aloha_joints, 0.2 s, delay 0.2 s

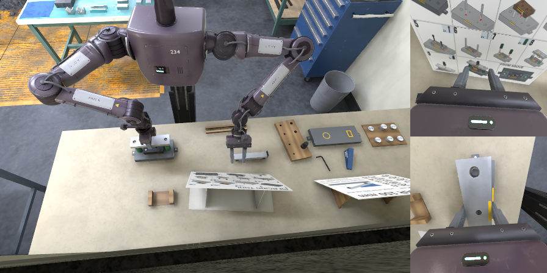R joints 92 37 -113 125 -71 -11 79, 326 -118 981, -1 0 -100, -99 -12 1, 56. L joints 47 93 -90 133 -7 -43 -82, 422 320 1000, 67 5 -74, 8 -100 0, 45. Torso joints 861. Base. Camera 797 159 1922, -48 0 -88, -3 100 2
[0.822, 1.623, -1.571, 2.325, -0.115, -0.751, -1.439, 0.41, 1.600, 0.638, -1.980, 2.190, -1.231, -0.200, 1.387, 0.51, 0.861, 0.000, 0.000, 0.000]

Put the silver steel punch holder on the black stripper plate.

[0.821, 1.624, -1.573, 2.325, -0.110, -0.751, -1.442, 0.41, 1.585, 0.638, -1.988, 2.181, -1.220, -0.217, 1.376, 0.42, 0.861, 0.000, 0.000, 0.000]
